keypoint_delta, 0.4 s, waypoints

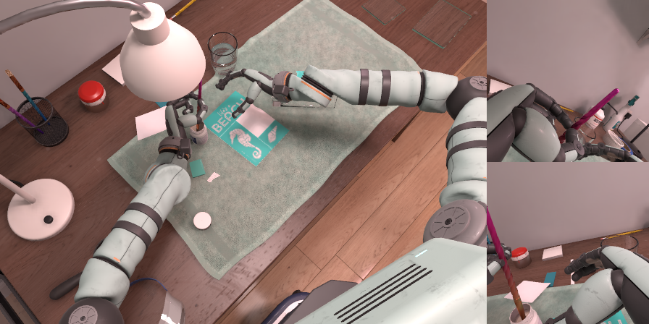R -30 780 495, -77 53 -36, -42 0 91, 68, tips 12 -2 105, 18 79 106, 3 79 105. L -86 735 470, 70 10 70, 71 0 -71, 0, tips 15 -31 90, 16 -45 92, 6 -38 53. Camera 1658, 0 92 40, 100 0 0

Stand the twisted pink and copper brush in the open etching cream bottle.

R500500500498500504502500496t500500500i500500500m500500500 L497527497t501494497i501506497m500500500
